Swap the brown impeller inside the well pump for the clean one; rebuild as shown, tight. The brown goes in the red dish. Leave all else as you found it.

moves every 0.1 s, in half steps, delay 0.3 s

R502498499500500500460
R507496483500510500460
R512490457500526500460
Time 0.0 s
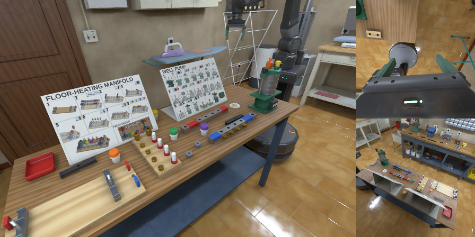C532 R600543588500600500429500571110e686451595

R519484436500536500460
R521482424500538500465
R523482417500538500500
R523482415498538501500
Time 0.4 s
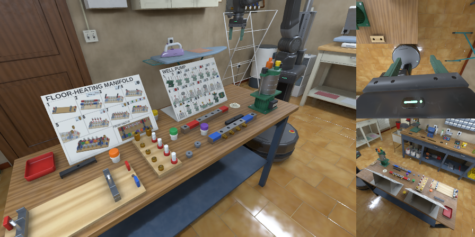C532 R602542582500600500439500579067e687451594

R523484417498538501500
R523486417500538500500
R523486417500538500500
R521486418498538501500
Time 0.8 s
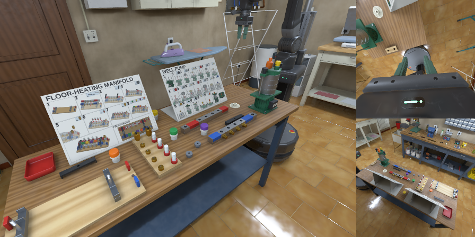C532 R606538564500600500464500593043e690451591

R521488418498538501500
R523490417497538499500
R523490417499538498500
R523490417500538500500
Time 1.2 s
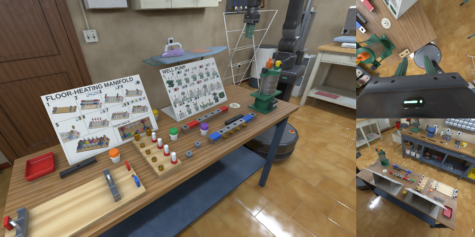C532 R611535546499600500492499600043e691451586

R522492415498538501500
R523494417498538501500
R522494420498538501500
R521494418498538501500
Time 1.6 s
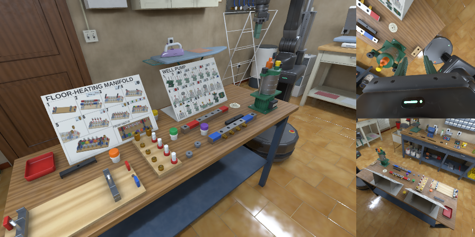C532 R615533527500600501521499598043e689453580

R523496417499538498500
R523498417499538498500
R522498420498538501500
R523498422498538501500
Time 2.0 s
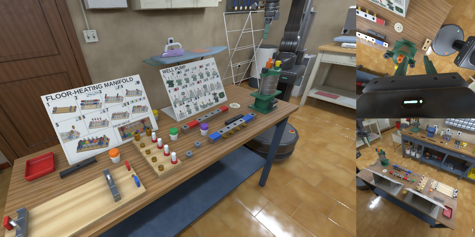C532 R620532509500600500548500588043e688455571

R519498434498538501500
R514498450500538500500
R509498473500528500500
hold
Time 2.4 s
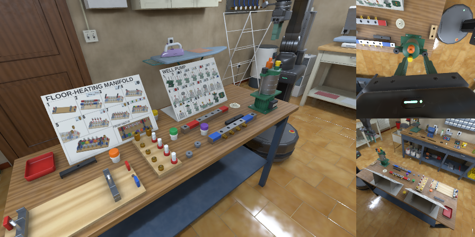C532 R625532491500600500571500570043e686459561

R501498502
hold
hold
hold
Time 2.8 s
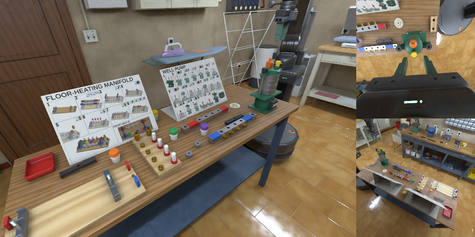C532 R626532486500600501581500558043e685462556

hold
R501498502
hold
R501498504
R501496504
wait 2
R498502501
R486520490498502501500
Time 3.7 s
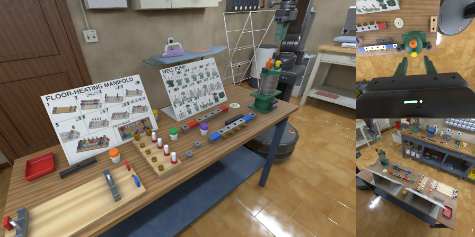C532 R626532486500600501581500558043e685462556

R468542477497504499500
R454560466499504498500
R447572460500504500500
R452580462501504502500
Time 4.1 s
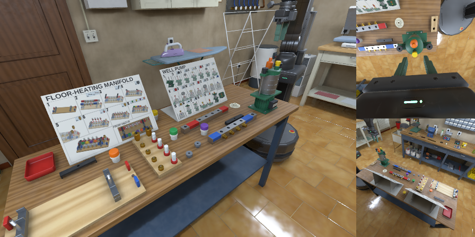C532 R625533485500600500582500558043e684462555

R459582470500504500500
R475574484
R490562495
R500546500499500503500
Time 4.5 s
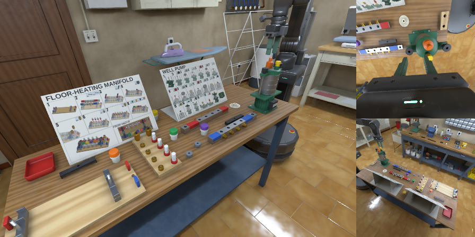C532 R615546477500600500583500555043e675472544

R503536501
R503520501
R501508502
hold
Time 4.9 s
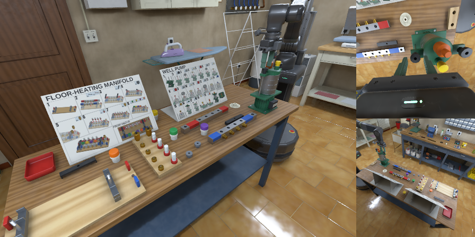C532 R610562474501600500584499554043e671478539

R501500502
R501498502500500500460
R501498502500500500460
R501498502500500500460
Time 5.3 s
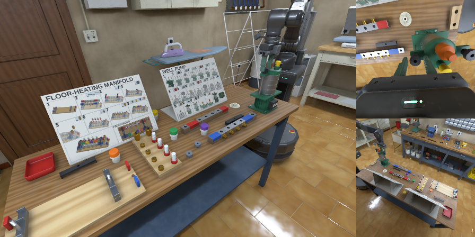C532 R611566474500600500584500554043e671479538

hold
R501498502498500501468
hold
hold
R501498504500500500500
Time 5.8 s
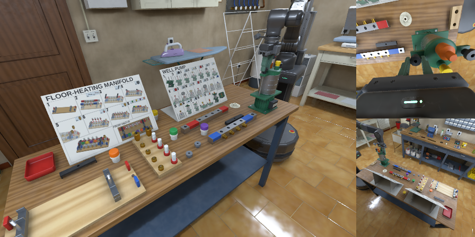C532 R610566474500600500584500554029e671479538

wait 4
R501498504500454500500
R501498504500410500500
R501498502500392500500
R501498502500390500500
R501498502500390500500
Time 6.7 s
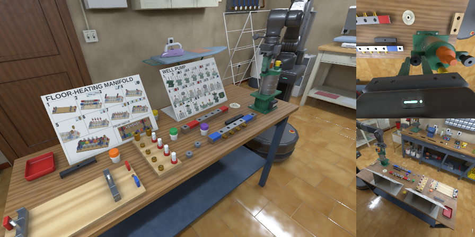C532 R610566474500600500576500565029e671478538

R501498502500392500500
R501498502500392500500
R501498502500390500500
R501498502500390500500
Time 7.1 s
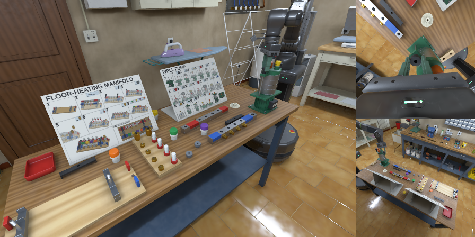C532 R611566474500600500505500600029e671478538

R503498501500392500500
R502498499500392500500
R502498499500390500500
R502498499500390500500
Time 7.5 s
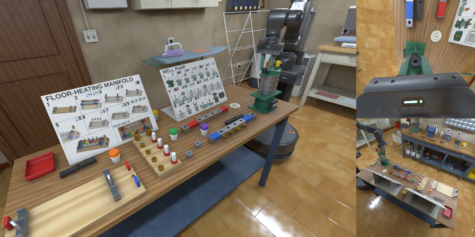C532 R610566474500600500430500572029e671478538

R502498499500392500500
R503498501500392500500
R503498501500390500500
R503498501500390500500
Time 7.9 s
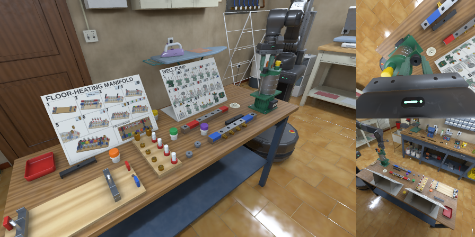C532 R610566474500600500400500498029e671479538

R504498501500392500500
R504498501500392500500
R504498501500390500500
R504498501500390500500
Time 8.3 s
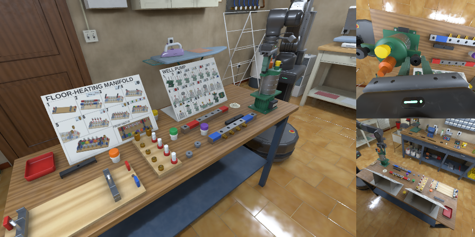C532 R610566474500600500433500426029e671479538

R504498501500392500500
R504498501500392500500
R505498502500398500500
R505498502500436500500
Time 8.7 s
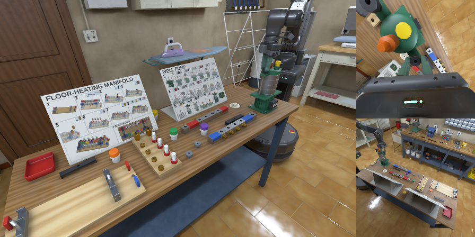C532 R610566474500600500509500400029e671479538

R505498502500476500500
hold
hold
R503498503500502500514
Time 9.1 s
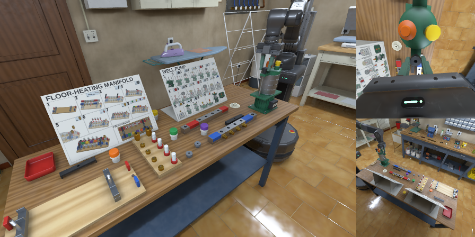C532 R610566474500600500570500429029e671478538

hold
hold
hold
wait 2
R501500502500508500500
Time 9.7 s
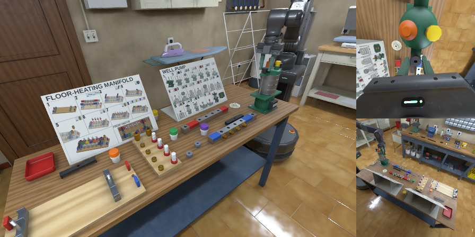C532 R610566474500600500571500429033e671478538

R501500502500546500500
R501498502500588500500
R501498502500608500500
R501498502500610500500
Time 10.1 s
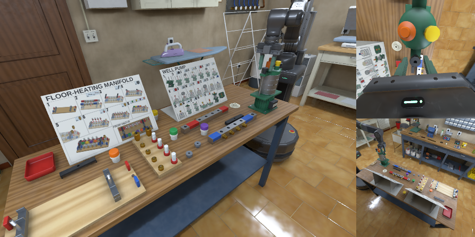C532 R611566474500600500566500424043e671478538

R501500502500610500500
R501500502500610500500
R501498504500610500500
R501498504500612500500
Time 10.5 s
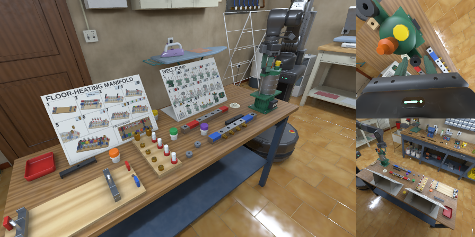C532 R611566474500600500503500400043e671479538

R501498502500612500500
R501498502500610500500
R501498502500610500500
R501498502500610500500
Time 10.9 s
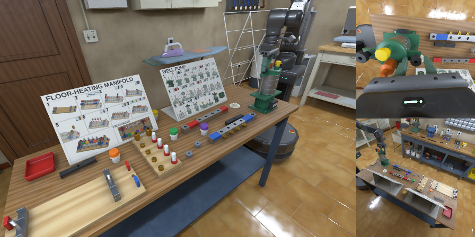C532 R611566474500600500428500431043e671478538

R501498502500610500500
R501500502500610500500
R501500502500610500500
R501498502500612500500
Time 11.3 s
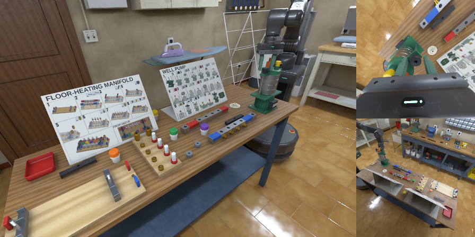C532 R610566474500600500402500517043e671479538

R501498502500612500500
R503498501500610500500
R503498501500610500500
R501498502500610500500
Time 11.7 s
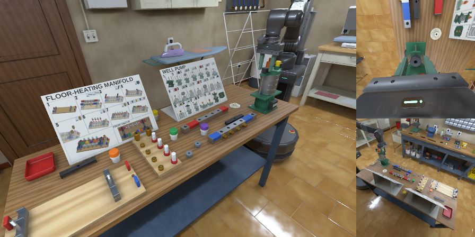C532 R610566474500600500447500585043e671479538

R501500504500610500500
R501500504500610500500
R501498502498612501500
R501498502498612501500
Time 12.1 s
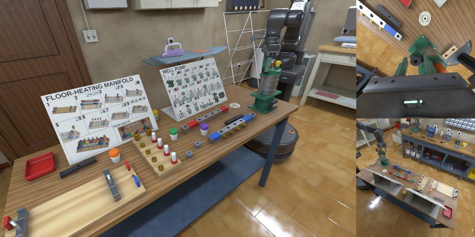C532 R610566474500600500527500596043e671479538

R501498502500610500500
R501498502500610500500
R501498502500610500500
R501498502500602500500
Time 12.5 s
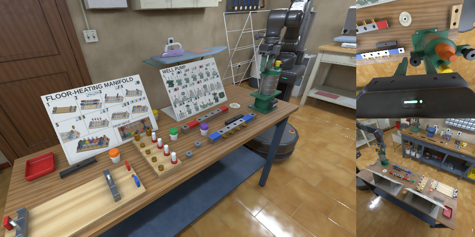C532 R611566474500600500590500544043e671478538

R501498502500564500500
R501500502500524500500
hold
R501498502500500500460
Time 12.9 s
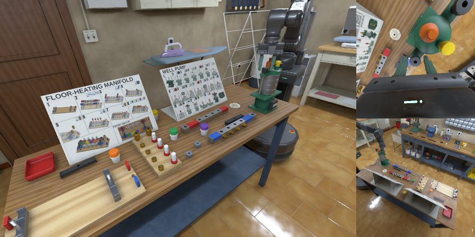C532 R610566474500600500595500470043e671479538

R501498502500498500460
R501498502500498500460
hold
hold
R501498504498500501472
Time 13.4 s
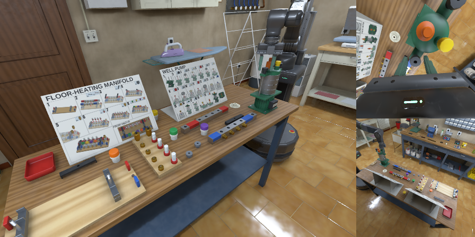C532 R610566474500600500594500466043e671479538

R501498504498494501500
R501498504500454500500
R503498503500412500500
R503498503500392500500
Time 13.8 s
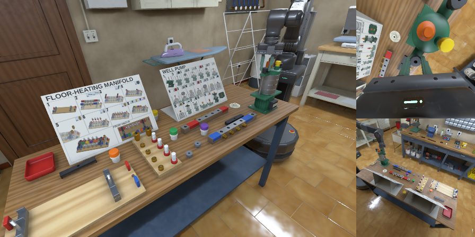C532 R610566474500600500594500466027e671479538

R501498504500390500500
R501498504500388500500
R501498504500388500500
R501498504500388500500
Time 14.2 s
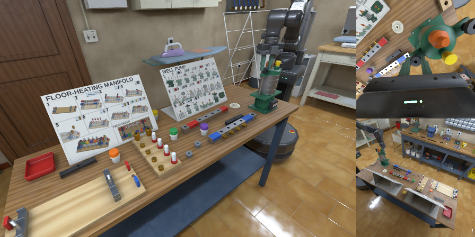C532 R610566474500600500600500509027e671478538

R501498502500388500500
R501498502500390500500
R501498502500390500500
R501498502500390500500
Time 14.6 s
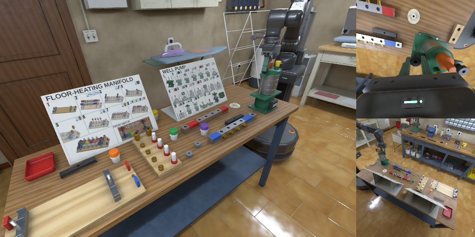C532 R610566474500600500551500586027e671479538

R501498502500390500500
R501498502500388500500
R501498502500388500500
R501498502500390500500
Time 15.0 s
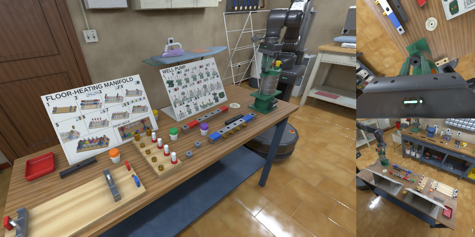C532 R610566474500600500481500598027e671479538

R501498502500390500500
R503498501500388500500
R503498501500388500500
R503498501500390500500
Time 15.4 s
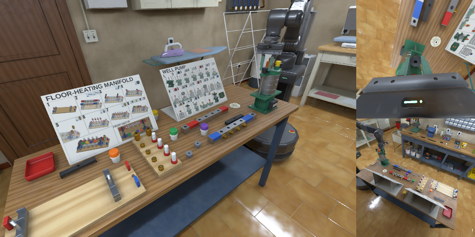C532 R610566474500600500410500543027e671479538

R503498501500390500500
R503498501500390500500
R503498501500388500500
R503498501500388500500
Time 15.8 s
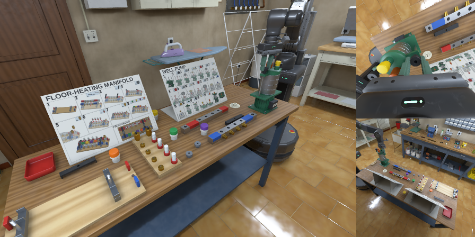C532 R610566474500600500408500462027e671478538

R503498501500390500500
R503498501500390500500
R503498503500390500500
R503498503500388500500
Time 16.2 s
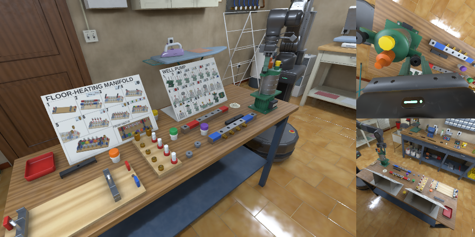C532 R610566474500600500467500406027e671478538

R503498503500396500500
R503498503500436500500
R503498503500478500500
hold
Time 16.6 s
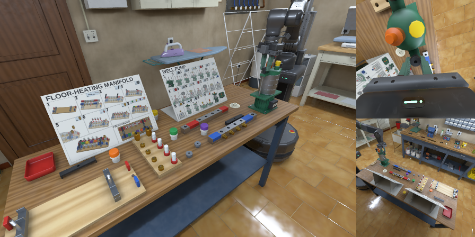C532 R610566474500600500547500412027e671478538

hold
R503498503500500500516
hold
hold
hold
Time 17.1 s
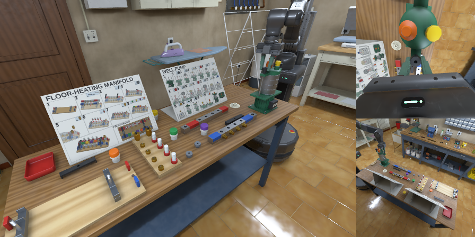C532 R610566474500600500570500429027e671478538

R501498502
hold
R501500502500526500500
R501498502500570500500
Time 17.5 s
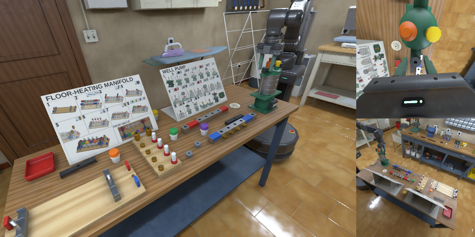C532 R611566474500600500571500429043e671478538

R501498502500600500500
R501498502500610500500
R501498502500610500500
R501498502500610500500
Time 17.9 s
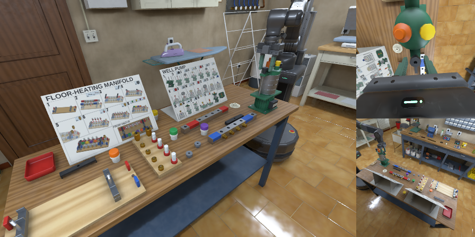C532 R611566474500600500551500414043e671478538

R501498502500610500500
R501500504500610500500
R501500504500610500500
R501498502500612500500
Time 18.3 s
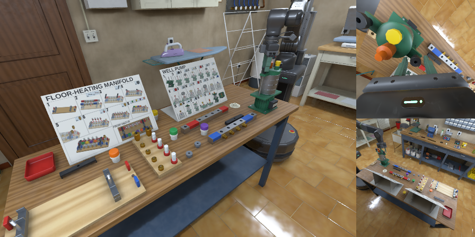C532 R610566474500600500472500404043e671478538

R501498502500612500500
R501498502500610500500
R501498502500610500500
R501498502500610500500
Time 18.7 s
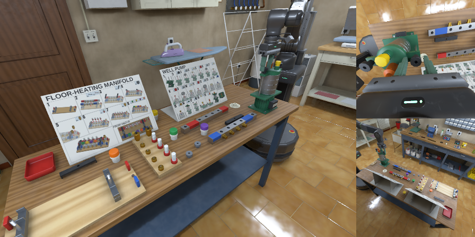C532 R610566474500600500410500457043e671478538

R501498502499610498500
R501498502499610498500
R501498502500612500500
R501500502500612500500
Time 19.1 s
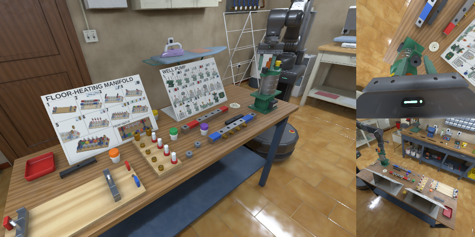C532 R610566474500600500407500537043e671479538

R501500502500610500500
R501498504500610500500
R501498504500610500500
R501498502500610500500
